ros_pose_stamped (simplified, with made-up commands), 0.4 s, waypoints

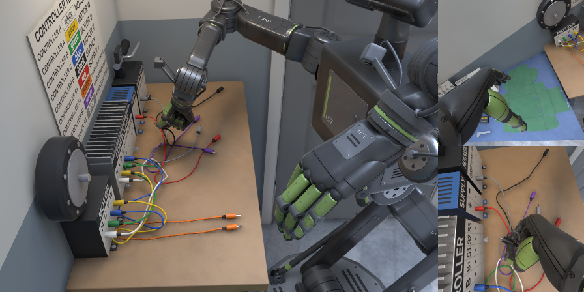R 479 -309 942, 65 4 -76, -53 -69 -49, 2, tips 18 34 107, 18 57 108, 7 45 62, -10 43 56, -22 42 51. L 329 334 1232, 0 0 -100, -100 0 0, 96, tips 15 12 123, 21 -106 124, 4 -106 125, -13 -107 122, -28 -104 102. Base. Camera 548 653 1634, -19 -76 -63, -97 26 -2
right_pose: {position: {x: 0.4792, y: -0.3092, z: 0.9420}, orientation: {x: -0.865, y: 0.360, z: -0.315, w: 0.152}}
right_gripper: {position: 0.0015}
right_thumb: {thumb_x: 0.0180, thumb_y: 0.0345, thumb_z: 0.1066}
right_index: {index_x: 0.0181, index_y: 0.0572, index_z: 0.1084}
right_middle: {middle_x: 0.0067, middle_y: 0.0449, middle_z: 0.0622}
right_ring: {ring_x: -0.0101, ring_y: 0.0434, ring_z: 0.0556}
right_little: {little_x: -0.0220, little_y: 0.0422, little_z: 0.0506}
left_pose: {position: {x: 0.3290, y: 0.3335, z: 1.2323}, orientation: {x: 0.707, y: -0.707, z: 0.000, w: 0.001}}
left_gripper: {position: 0.0960}
left_thumb: {thumb_x: 0.0150, thumb_y: 0.0120, thumb_z: 0.1231}
left_index: {index_x: 0.0211, index_y: -0.1057, index_z: 0.1242}
left_middle: {middle_x: 0.0040, middle_y: -0.1062, middle_z: 0.1253}
left_ring: {ring_x: -0.0125, ring_y: -0.1069, ring_z: 0.1215}
left_little: {little_x: -0.0282, little_y: -0.1044, little_z: 0.1022}
base: {forward: 0.0000, left: 0.0000, turn_left: 0.000}

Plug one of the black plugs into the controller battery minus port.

right_pose: {position: {x: 0.5392, y: -0.2532, z: 0.9181}, orientation: {x: -0.909, y: 0.196, z: -0.282, w: 0.235}}
right_gripper: {position: 0.0000}
right_thumb: {thumb_x: 0.0211, thumb_y: 0.0555, thumb_z: 0.0926}
right_index: {index_x: 0.0233, index_y: 0.0372, index_z: 0.0934}
right_middle: {middle_x: 0.0067, middle_y: 0.0446, middle_z: 0.0623}
right_ring: {ring_x: -0.0102, ring_y: 0.0437, ring_z: 0.0554}
right_little: {little_x: -0.0214, little_y: 0.0415, little_z: 0.0509}
left_pose: {position: {x: 0.3296, y: 0.3339, z: 1.2319}, orientation: {x: 0.707, y: -0.707, z: 0.001, w: 0.001}}
left_thumb: {thumb_x: 0.0150, thumb_y: 0.0119, thumb_z: 0.1231}
base: {forward: 0.0001, left: 0.0002, turn_left: 0.000}
